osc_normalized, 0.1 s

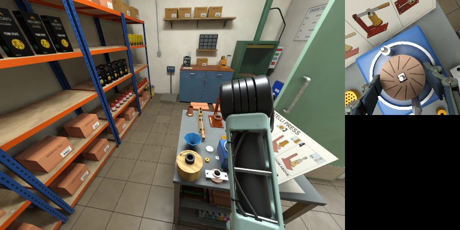R 555 -118 941, -5 -26 -96, -99 17 0, 78. Base. Head 12 33. Camera 7 154 1467, 82 18 -55, 22 -98 0

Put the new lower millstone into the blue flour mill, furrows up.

[0.000, -0.001, -0.002, 0.001, -0.005, 0.000, -0.32, 0.000, 0.000, 0.000, 0.000, 0.000]
